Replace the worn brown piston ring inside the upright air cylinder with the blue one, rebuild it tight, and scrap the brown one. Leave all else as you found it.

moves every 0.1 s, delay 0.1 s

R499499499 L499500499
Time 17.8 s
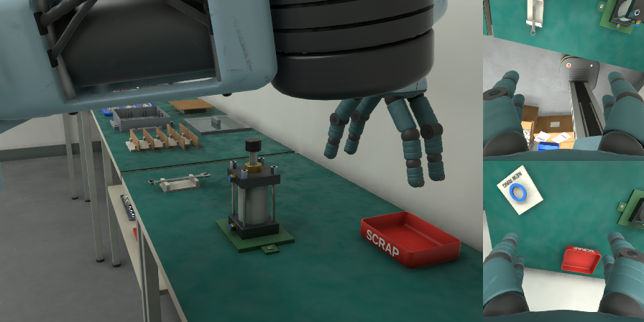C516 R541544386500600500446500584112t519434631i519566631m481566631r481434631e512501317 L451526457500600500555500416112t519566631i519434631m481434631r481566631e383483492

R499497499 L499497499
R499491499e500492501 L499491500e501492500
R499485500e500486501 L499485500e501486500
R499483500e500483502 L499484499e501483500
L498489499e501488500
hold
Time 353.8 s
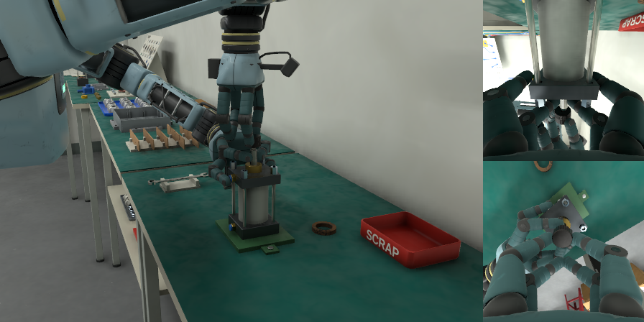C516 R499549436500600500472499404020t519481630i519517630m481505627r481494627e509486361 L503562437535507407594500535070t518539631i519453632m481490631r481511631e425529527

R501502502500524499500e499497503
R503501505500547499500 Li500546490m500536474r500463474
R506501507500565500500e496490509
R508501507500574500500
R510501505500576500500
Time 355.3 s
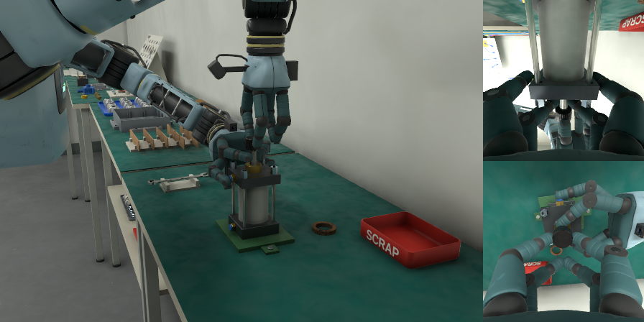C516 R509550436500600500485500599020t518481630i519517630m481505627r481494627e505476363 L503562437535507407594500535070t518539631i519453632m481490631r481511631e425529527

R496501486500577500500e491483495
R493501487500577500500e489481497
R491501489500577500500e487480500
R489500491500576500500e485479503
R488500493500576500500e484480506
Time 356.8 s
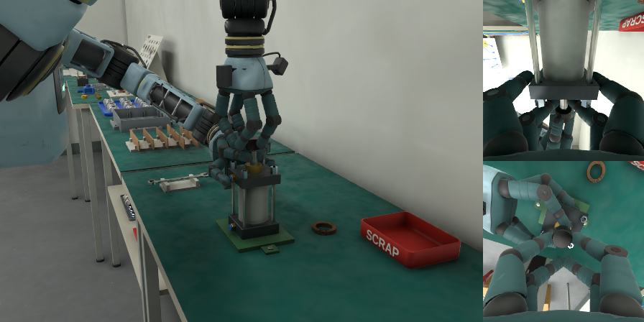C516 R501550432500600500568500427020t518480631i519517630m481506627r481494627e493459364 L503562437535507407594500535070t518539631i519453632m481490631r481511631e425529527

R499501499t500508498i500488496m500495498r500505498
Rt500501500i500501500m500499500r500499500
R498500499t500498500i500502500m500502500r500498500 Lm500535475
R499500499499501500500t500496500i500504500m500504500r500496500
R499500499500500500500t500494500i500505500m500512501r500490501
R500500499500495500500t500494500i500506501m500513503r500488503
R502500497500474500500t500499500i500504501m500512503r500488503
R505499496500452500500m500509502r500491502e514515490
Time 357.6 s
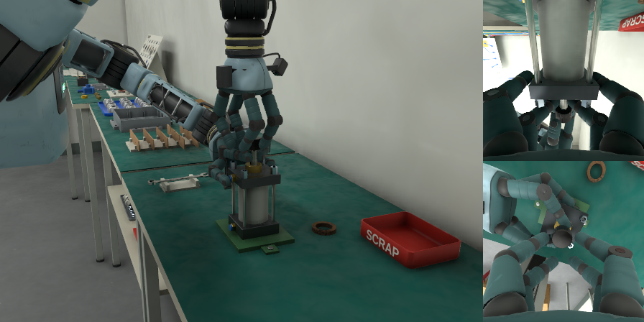C516 R501550432500600500570500429034t518473631i519523631m481517629r481483629e493459364 L503562437535507407594500535070t518539631i519453632m481490631r481511631e425529527

R509499495500435500500r500494501e518519487
R510499496500428500500r500497501e518521488
R511500498500425500500r500498501e517522490
R511500501500424500500e516523493
R511500504500424500500e514522497
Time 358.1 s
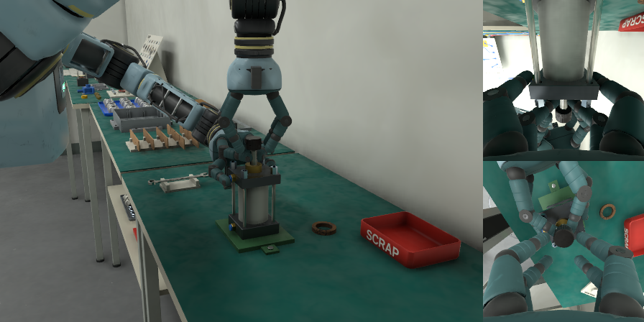C516 R505550431500600500599500514033t518475631i519524631m481523630r481476631e500466360 L503562437535507407594500535070t518539631i519453632m481490631r481511631e425529527

R509500506500424500500e512521500
R507500508500424500500e511520503
R505500509500424500500m500501501e510519505
R503499511500425500500e509518507
R500500511500425500500e507517508
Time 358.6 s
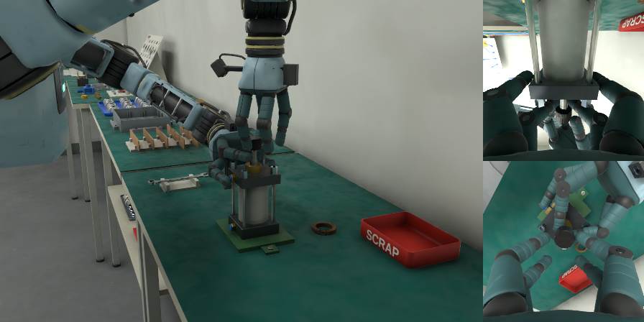C516 R508550434500600500532500595033t518475631i519524631m481524631r481475631e505475359 L503562437535507407594500535070t518539631i519453632m481490631r481511631e425529527

R497500511500424500500e506515509
R495500511501424500500e505514509
R493499510501424500500e504512508 Li500545489m500535476r500465476
R491500508500424500500e504513507
R489499506500424500500e504513506
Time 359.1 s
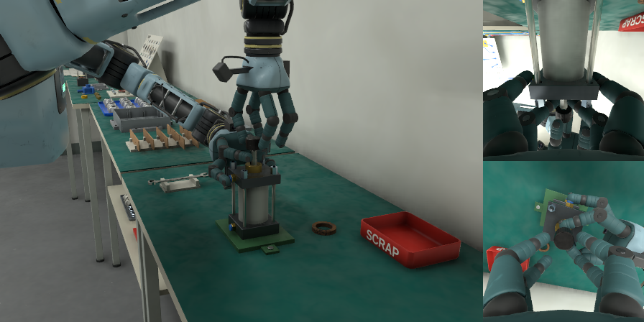C516 R507550438499600500431500572033t518475631i519524631m481525631r481475631e507481363 L503562437535507407594500535070t518539631i519453632m481490631r481511631e425529527

R488500504500424500500e503510505
R487500501500424500500
R487500499500424500500
R488499496500424500500e503509498
R489499494501425500500t500504500i500494500m500494500r500505500e503508495
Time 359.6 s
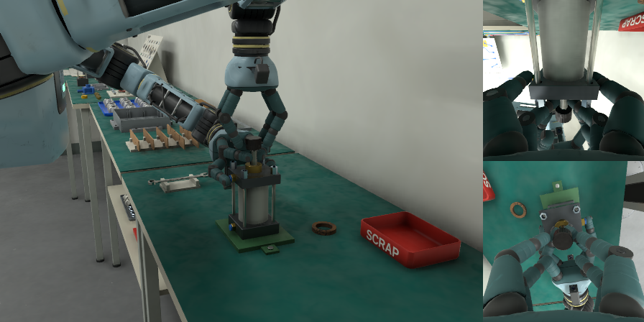C516 R503550440500600499404499472033t518475631i519524631m481525631r481475631e509485364 L503562437535507407594500535070t518539631i519453631m481490631r481511631e425529527

R490499491500425500500e503508492
R492500490500428500500t500504500i500494500m500494500r500505500e503509492
R495500492500448500500t500504500i500495500m500495500r500505500
R497500495500471500500t500503499i500495498m500495498r500505498
R498499498500490500500t500513495i500480491m500481491r500519492
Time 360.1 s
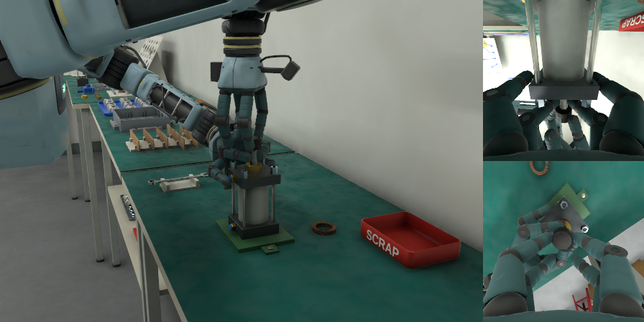C516 R500550437500600500468500405023t518479631i519518632m481518631r481482631e510489362 L503562437535507407594500535070t518539631i519453631m481490631r481511631e425529527

R499499500500503500500t500522490i500467482m500469482r500531483
R500499503500525500500t500524489i500465479m500470481r500530482
R502499506500548500500t500524489m500478487r500521487e498494507
R505499508500565500500t500523490i500466481m500480488r500520488e497491508
R507499507500573500500t500522491i500467482m500481489r500519489e497491508
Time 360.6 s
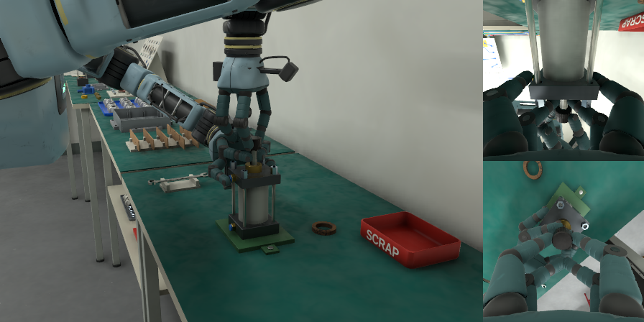C516 R500550438500600500443499418019t518481630i519516630m481504626r481494626e510489362 L503562437535507407594500535070t518539631i519453631m481490631r481511631e425529527

R509499505500575500500t500521491i500468482m500482489r500518489e497492506
R511499503500576499500i500469483m500483490r500517490e497492504
R511499500500576499500t501520492i500470484m500484491r500516491e497492502
R512499498500576499500t501519492i500471485m500485491e497491499
R511499495500576500500t500518493m500485492r500515492e497491497
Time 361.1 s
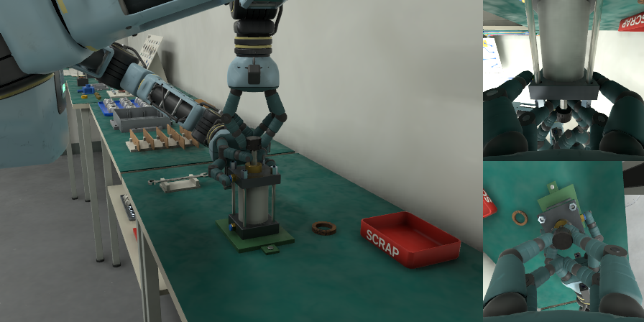C516 R504551440500600500401500512019t518481630i519517631m481505626r481494626e508485364 L503562437535507407594500535070t518539631i519453631m481490631r481511631e425529527

R510499493500576500500t500518493i500472486m500486492e497490495
R509499490500576500500e497489493
R507499488500575500500m500486493r500514493e496488492
R504499487500575500500t500517494i500473487m500487493e495487492 Li500544490m500534477r500465477
R501499486499576500500t500516494r500513493e495487492
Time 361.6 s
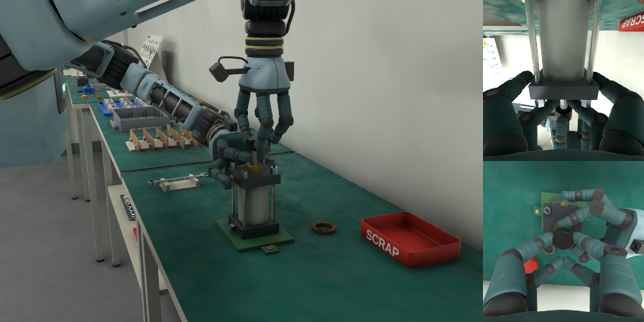C516 R508551437499600501465499594019t518482630i519517631m481505627r481494627e507480362 L503562437535507407594500535070t518539631i519453631m481490631r481511631e425529527

R498499486499576500500t500515494i500474487m500488493r500512493e494486493
R496499486499576500500t500514495i500475488m500489494r500511494e493484494
R493499487500575500500i500476489m500490495r500510495e492483495
R491499489500576500500e491482497
R489499491500576500500t500513495m500491495e489482500
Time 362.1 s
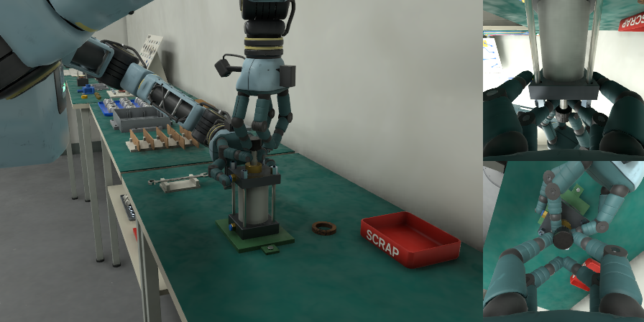C516 R507551433500600501567499574020t518482630i519518631m481505627r481494627e504474359 L503562437535507407594500535070t518539631i519453631m481490631r481511631e425529527

R488499493499576500500r500509495e488481503
R487499495500576500500i500477490e486480507
R486499498500576500500t500513496m500491496e485479510
R487499501500576500500e483479513
R488499503500572500500e483481515
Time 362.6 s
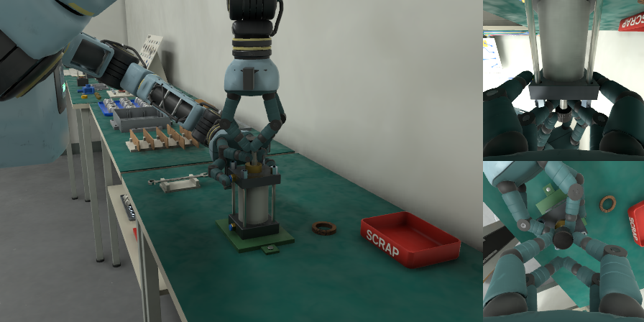C516 R503551431501600500597499474020t518481630i519517631m481505627r481494627e499465360 L503562437535507407594500535070t518539631i519453631m481490631r481511631e425529527

R491500502500551500500e487487512
R494500501500528500500t500513495i500479491m500492496r500508496
R497500499m500493496r500507496
Rt500512496i500480492r500507497
Rm500494497
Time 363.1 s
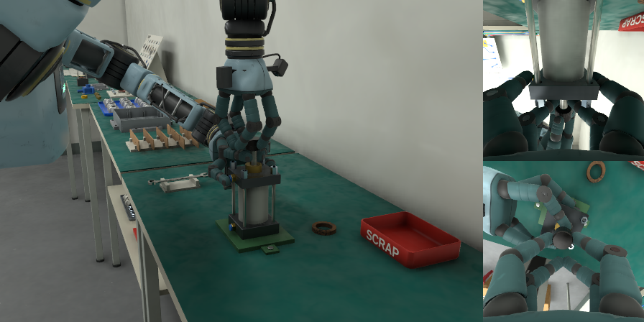C516 R501551432501600500568499426020t518481631i519517631m481505627r481493627e494460365 L503562437535507407594500535070t518539631i519453631m481490631r481511631e425529527

Rm500493497
Rt500506498i500489496m500497498r500504498
R498499498500498500500t500501500i500500499m500500499r500500499
Rt500498500i500502500m500502500r500498500
R498500498500500500500t500496500i500504500m500504500r500496500
Rt500494500i500506500m500511502r500490502
R499500499500500500500t500494500m500514503r500488503
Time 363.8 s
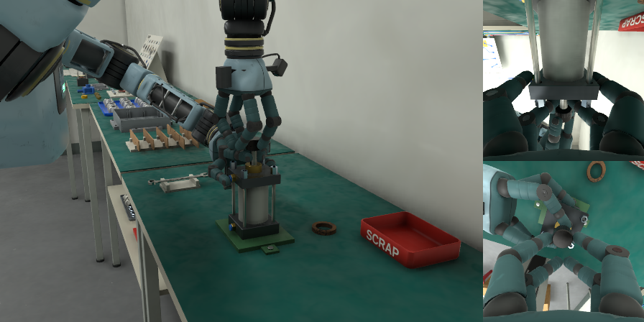C516 R500551432501600500568500427027t518477631i519520631m481508627r481490627e494460364 L503562437535507407594500535070t518539631i519453631m481490631r481511631e425529527

R501499498500486500500t500499500m500513503r500489503
R504499496500463500500i500501500m500509502r500492502
R507499495500442500500r500495501e516517488
R510500495500430500500m500503501e517520488
R511500498500426500500r500498501e516521490
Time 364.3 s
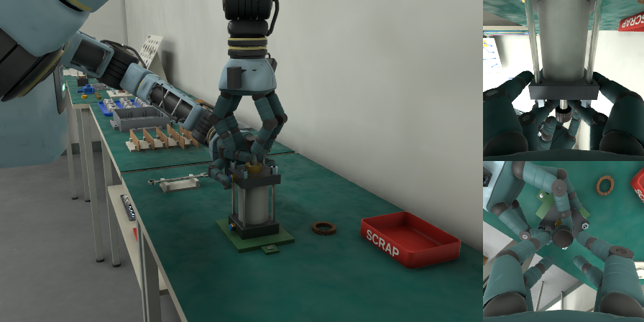C516 R502550431500600500592500461033t518475631i519525631m481523630r481477631e497463362 L503562437535507407594500535070t518539631i519453631m481490631r481511631e425529527

R511500500500425500500e516523492
R510500502500424500500m500501500e514522495
R510500505500424500500e513521499
R508500507500424500500e511520502
R507499509500424500500e510519505
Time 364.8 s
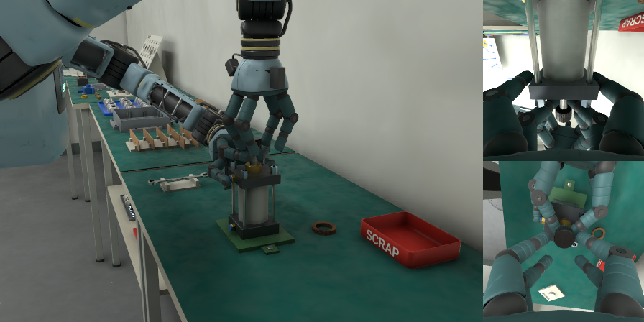C516 R507551432500600500577500564033t518475631i519525631m481524631r481476631e503472358 L503562437535507407594500535070t518539631i519453631m481490631r481511631e425529527

R504499510500424500500e509518506
R502499511500424500500e508518508
R499500511500424500500e506516509 Lm500533478r500466478
R496500511500424500500e505515509
R494500510501424500500e504513509
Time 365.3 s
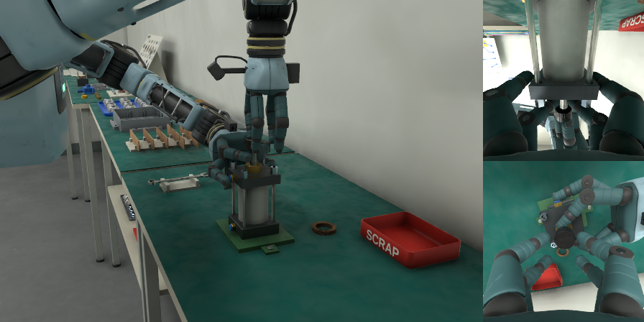C516 R509551436499600500479500598033t518475631i519524631m481524631r481476631e506479361 L503562437535507407594500535070t518539631i519453631m481490631r481511631e425529527

R491500509501425500500e504512508
R490499507501425500500e504512507
R488499505500424500500e504512505
R487499502500424500500e503510504
R487500500500424500500e503510502
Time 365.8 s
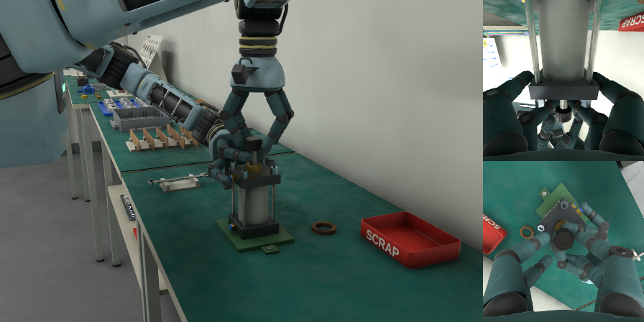C516 R505551440499600500403499526033t518475631i519524631m481524631r481476631e508484364 L503562437535507407594500535070t518539631i519453631m481490631r481511631e425529527

R487500498500424500500e503509499
R488500495501424500500e503509497
R490499493501424500500t500504500i500495500m500496500r500506500e503509494
R491500490500424500500e503509492
R494499491500437500500t500504500i500495500m500496500r500506499e503509493
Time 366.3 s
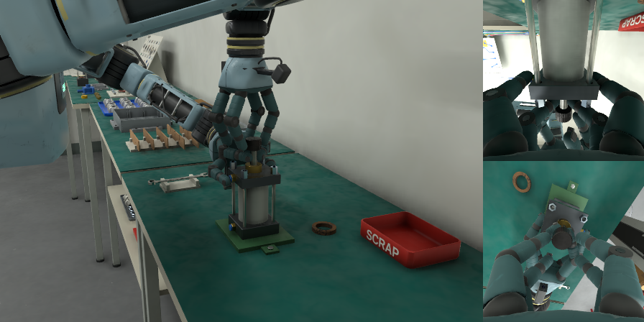C516 R501551438500600500433500426029t518477631i519523631m481523631r481478631e509487363 L503562437535507407594500535070t518539631i519453631m481490631r481511631e425529527

R496500494500460500500t500504500i500495500m500496500r500505499e502506496
Rt500499500i500496500m500496500r500503500
R498500498500496500500t500501500i500499500m500499500r500501500
R499499501500514500500t500511496i500484494m500486495r500515494
R502500505500537500500t500521491i500470485m500472486r500529485
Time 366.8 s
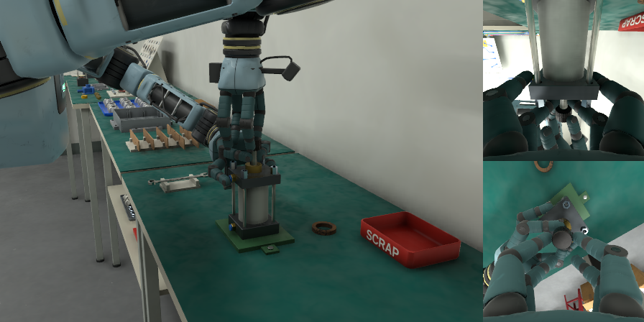C516 R499551436500600500472500404023t518479631i519518631m481518631r481484631e510489361 L503562437535507407594500535070t518539631i519453631m481490631r481511631e425529527

R504500507500557500500t500527487i500464478m500466479r500534478e497492508
R507499508500570499500t500524489i500466480m500478486r500521486
R509499506500574499500t500523490i500467481m500480488r500519488
R510499504500576499500t500521491i500469483m500482490r500517490e497492504
R511499501500576500500t500520492e497491502
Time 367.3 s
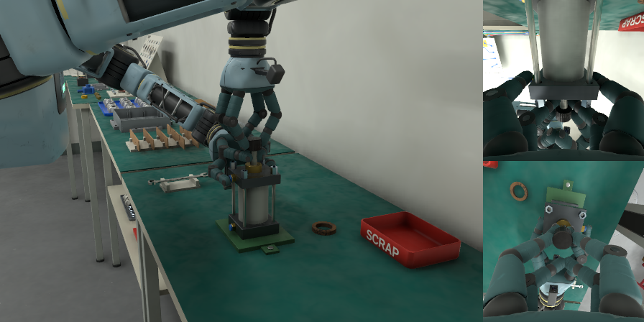C516 R502551440500600500409499458019t518481630i519517631m481507626r481496626e509487364 L503562437535507407594500535070t518539631i519453631m481490631r481511631e425529527

R512499499500576500500i500470484m500483491r500516491e497490500
R511499496500576500500t501519492i500471485m500484491r500515491e497490499
R510499493500576499500t501519493i500472486m500485492r500515492e497490497
R509499491500576499500t501518493m500486492r500514492e497490494
R507499488500576499500i500473487m500486493r500513493e497490492
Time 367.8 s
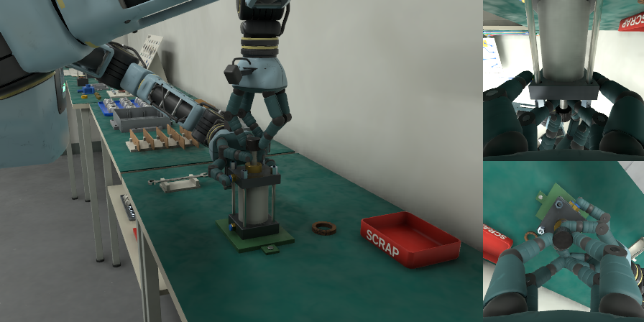C516 R507551439499600500421499562019t518481630i519517631m481507627r481496626e508483364 L503562437535507407594500535070t518539631i519453631m481490631r481511631e425529527

R505499487500576500500t500517494i500474487m500487493e496488492
R502500486500576500500t500516494i500474488m500488494r500512494e495486491
R500499486500576500500i500475488r500511494e495487492
R497499486500575500500t500515495i500476489m500489495r500510495e494486493
R494500487500575500500t500514495i500477489m500490495r500509495e493485494 Li500543490m500533479
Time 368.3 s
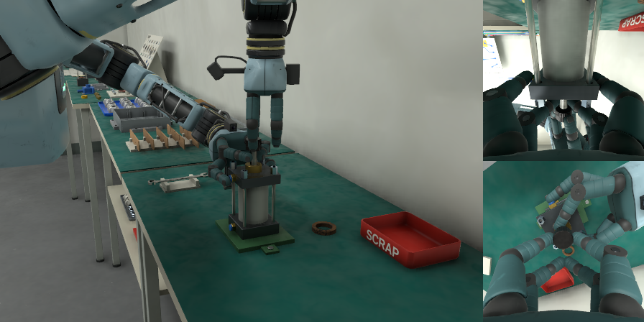C516 R509551435500600501519499598019t519482630i519517631m481507627r481496627e506478360 L503562437535507407594500535070t518539631i519453631m481490631r481511631e425529527

R492500488500575500500t500513496i500477490m500491496e491483496
R490500490500576500500i500478491m500492496r500508496e490482499
R488499492500576501500t500512496i500479491r500507496e489482502
R487499495500576501500m500493497r500507497e488481505
R487500497500576501500t500511496i500480492r500506497e487480508
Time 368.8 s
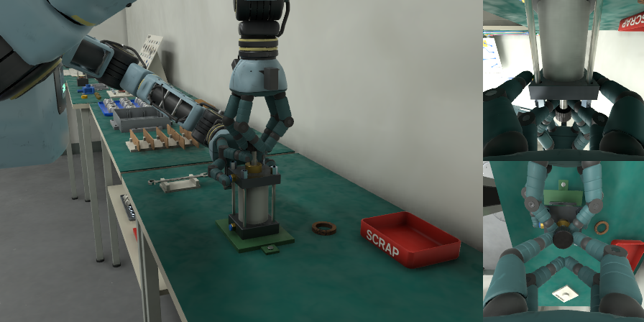C516 R505551431501600501596499529020t519482631i519518631m481507627r481496627e502470359 L503562437535507407594500535070t518539631i519453631m481490631r481511631e425529527

R487500500500576500500m500494497e485480512
R487500503500576500500i500481492r500506497e483480515
R490499503500563500500e485484514
R494499502500540500500
hold
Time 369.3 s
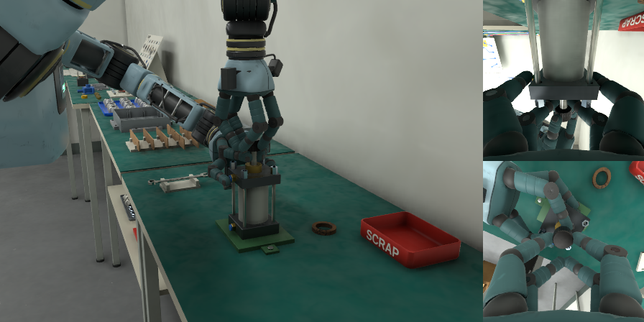C516 R501551432500600500574500433020t519481631i519517631m481507627r481495627e496462363 L503562437535507407594500535070t518539631i519453631m481490631r481511631e425529527

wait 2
Rt500512496i500480492m500493497r500507497
Rt500509497i500485494m500495497r500505497
R499500499500499500500t500503499i500495498m500498499r500502499
Rt500499500i500501500m500501500r500499500
Rt500497500i500503500m500503500r500497500
R498499499500501500500t500495500i500505500m500505500r500495500
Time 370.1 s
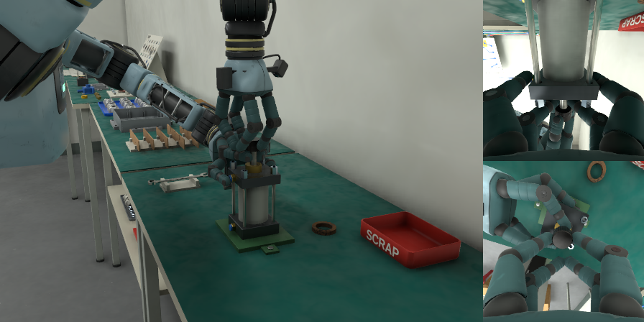C516 R501551432500600500568500427023t519479631i519518631m481509628r481494627e495461364 L503562437535507407594500535070t518539631i519453631m481490631r481511631e425529527

R498499499500500500500t500494500i500506500m500511502r500487502
R499499499500495500500t500497500m500512503r500485503
R502500497500475500500t500500501m500510503r500487503
R506500495500452500500t500502500i500501500m500507502r500492502e513515490 Lr500467479
R509500495500435500500t500501500e516519487
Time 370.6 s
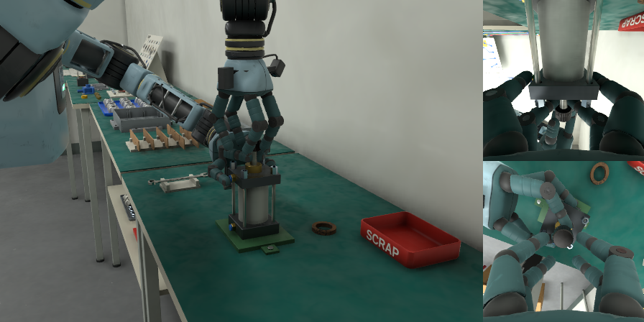C516 R501551432500600500578500437034t519475631i519525631m481521630r481479630e495461363 L503562437535507407594500535070t518539631i519453631m481490631r481511631e425529527

R511500496500428500500r500497501e516521488
R511499498500425500500e516522491
R511499501500424500500m500501500e515522494
R510499504500424500500e513521497
R509500506500424500500e512520500
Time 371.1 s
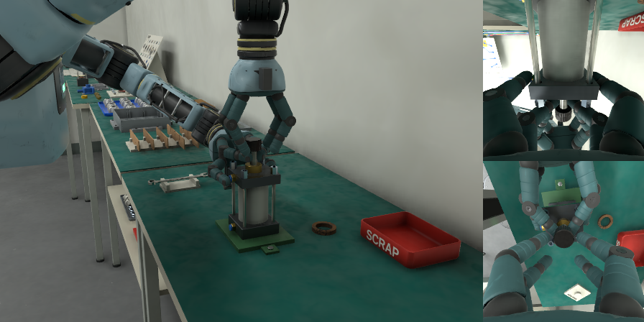C516 R506551431500600500593500536033t519475631i519525631m481524631r481476631e502470359 L504562437535507407594500535070t518539631i519452631m481490631r481511631e425529527

R508500508500424500500e510519503
R506500509500424500500e509518505
R503500510501425500500e507516507
R500499511501425500500
R497499512501424500500
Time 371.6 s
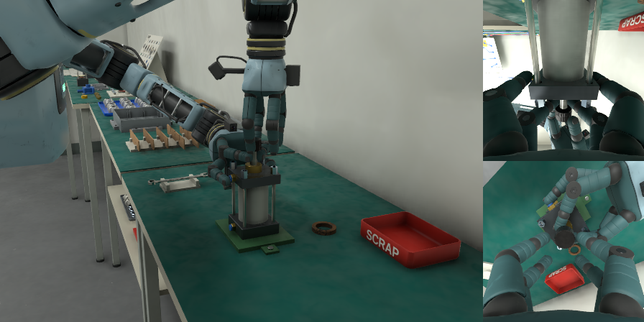C516 R509551435500600500512500599033t519475631i519525631m481524631r481476631e506477360 L504562437535507407594500535070t518539631i519452631m481490631r481511631e425529527

R495500511500424500500e505515510
R493500510500424500500e504512510
R491500508500424499500e503510508
R489499506501424500500e503510506
R488500504500424500500e503511504
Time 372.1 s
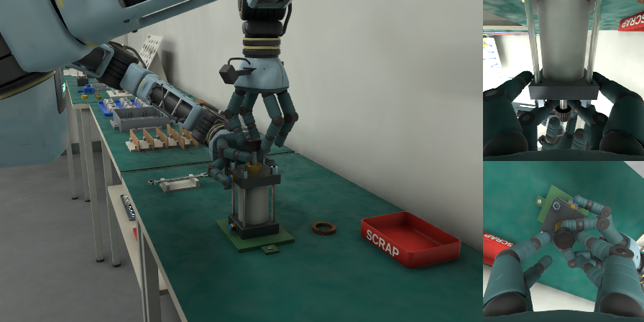C516 R507551439500600500417500556033t519475631i519525631m481524631r481476631e508483363 L504562437535507407594500535070t518539631i519452631m481490631r481511631e425529527

R487499501500424500500e503510502
R487500499500424500500e503510500
R488500496500424500500e503509497
R488500494500425500500t500506500i500494500m500494500r500506500e503509495
R490499491500425500500t500512500i500488500m500488500r500512500e503509493
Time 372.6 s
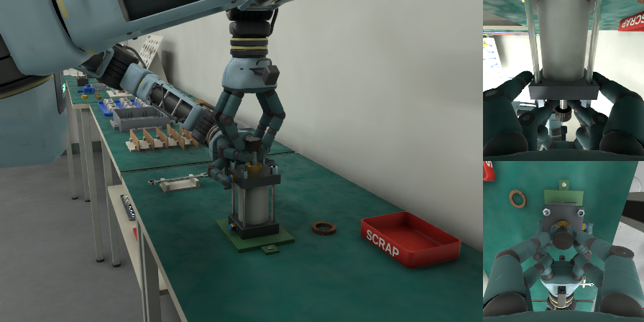C516 R502551439500600500413499452033t519475631i519524631m481524631r481476631e509487364 L504562437535507407594500535070t518539631i519452631m481490631r481511631e425529527

R492499490500428500500t500505500i500496500m500496500r500504500e503508492
R494499492500448500500t500506497i500490496m500490496r500510496
R496500495500471500500t500516492i500476488m500478489r500522489
Rt500525487i500464478m500466479r500534479
R498499499500499500500t500525487i500464478
